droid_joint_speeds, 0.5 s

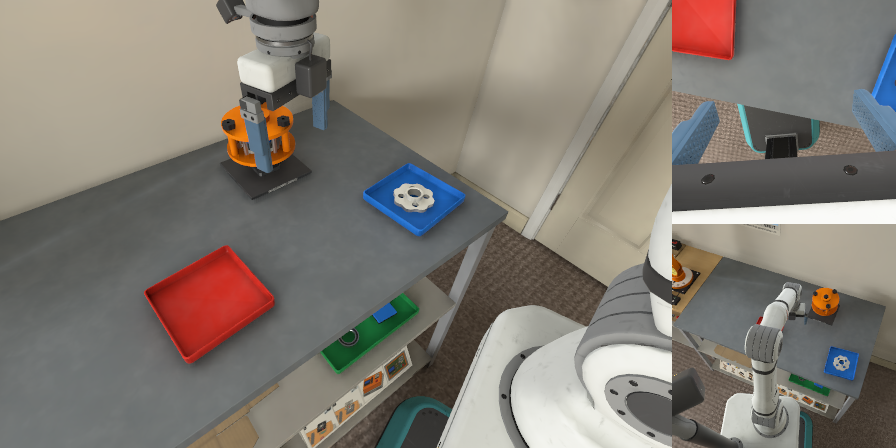R joints 10 10 113 0 57 -9, 489 -69 266, 0 -1 -100, -1 -100 1, 110. Torso joints 481. Base. Camera 207 255 541, 38 -58 -72, -83 -56 0

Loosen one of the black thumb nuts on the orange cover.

[-0.03, -0.05, 0.04, -0.01, -0.01, 0.02, 0.00, 0.000, 0.101, 0.009, -0.450]
